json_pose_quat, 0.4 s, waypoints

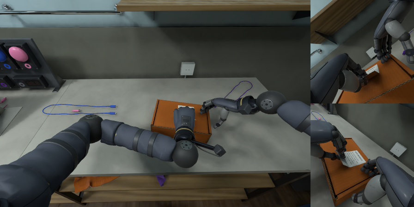R 539 -150 95, -11 30 -95, 76 64 11, 66, tips 15 6 125, 21 87 125, 4 87 126, -13 86 122, -28 90 109. L 515 -51 108, 63 0 -78, -78 -1 -63, 0, tips 16 -38 124, 21 -50 126, 4 -51 126, -12 -48 121, -27 -49 109. Base. Head 10 45. Camera 129 14 563, 69 12 -71, 18 -98 0
{"right": {"position": [0.539, -0.150, 0.095], "rotation": [0.116, -0.410, -0.897, -0.117], "gripper": 0.066, "thumb": [0.015, 0.006, 0.125], "index": [0.021, 0.087, 0.125], "middle": [0.004, 0.087, 0.126], "ring": [-0.013, 0.086, 0.122], "little": [-0.028, 0.090, 0.109]}, "left": {"position": [0.515, -0.051, 0.108], "rotation": [0.237, -0.669, 0.664, -0.237], "gripper": 0.000, "thumb": [0.016, -0.038, 0.124], "index": [0.021, -0.050, 0.126], "middle": [0.004, -0.051, 0.126], "ring": [-0.012, -0.048, 0.121], "little": [-0.027, -0.049, 0.109]}, "base": [0.000, 0.000, 0.000], "head": [0.178, 0.789]}

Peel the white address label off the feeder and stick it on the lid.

{"right": {"position": [0.538, -0.150, 0.091], "rotation": [0.122, -0.410, -0.897, -0.112], "thumb": [0.015, 0.007, 0.124], "ring": [-0.013, 0.090, 0.122], "little": [-0.028, 0.089, 0.109]}, "left": {"position": [0.514, -0.051, 0.106], "rotation": [0.208, -0.678, 0.674, -0.206], "thumb": [0.017, -0.045, 0.122], "index": [0.021, -0.046, 0.124], "middle": [0.004, -0.049, 0.125]}}
